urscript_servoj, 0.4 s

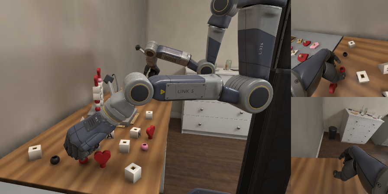R joints 33 16 -36 92 -34 -98 114, 465 -374 122, 38 -15 -91, -36 -93 0, 27, tips 15 17 124, 15 76 126, 6 43 74, -10 40 66, -21 39 60. L joints 25 3 -3 87 5 -47 29, 505 334 41, 29 -29 -91, -71 -71 0, 22, tips 15 -21 124, 15 -72 125, 6 -43 75, -10 -41 66, -22 -39 60. Torso joints 665. Base. Camera 262 718 321, 18 -94 -28, -98 -19 2
servoj([0.5792, 0.2722, -0.6239, 1.6032, -0.5997, -1.7145, 1.9981]) # right
rq_move(182) # right
set_thumb([0.015, 0.017, 0.124]) # right
set_index([0.015, 0.076, 0.126]) # right
set_middle([0.006, 0.043, 0.074]) # right
set_ring([-0.010, 0.040, 0.066]) # right
set_little([-0.021, 0.039, 0.060]) # right
servoj([0.4408, 0.0559, -0.0533, 1.5164, 0.0932, -0.8246, 0.5072]) # left
rq_move(195) # left
set_thumb([0.015, -0.021, 0.124]) # left
set_index([0.015, -0.072, 0.125]) # left
set_middle([0.006, -0.043, 0.075]) # left
set_ring([-0.010, -0.041, 0.066]) # left
set_little([-0.022, -0.039, 0.060]) # left
set_torso([0.665])
set_base([0.000, 0.000, 0.0000])

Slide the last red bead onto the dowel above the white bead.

servoj([0.4342, 0.0510, -0.0541, 1.4368, 0.0839, -0.7324, 0.5177]) # left
rq_move(196) # left
set_thumb([0.015, -0.020, 0.124]) # left
set_ring([-0.010, -0.040, 0.066]) # left
set_little([-0.021, -0.039, 0.059]) # left
set_base([0.000, 0.000, -0.0001])
